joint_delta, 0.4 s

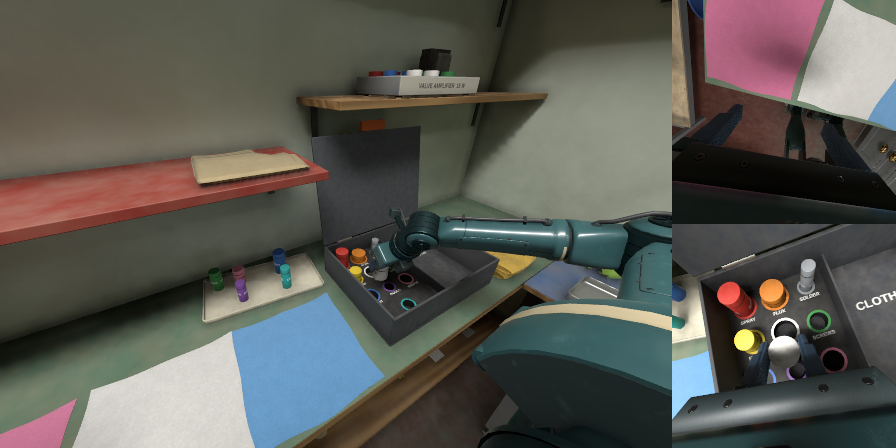R joints 70 88 -83 117 57 -54 -131, 464 -424 81, 56 -8 -82, -13 -99 1, 38. L joints 110 70 -91 129 -73 100 -120, 330 269 210, 0 0 -100, 0 -100 0, 110. Torso joints 365. Base. Head -33 30. Camera 105 -49 496, 73 -47 -50, -55 -84 0

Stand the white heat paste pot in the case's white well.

R500484503478505501491494 E500501
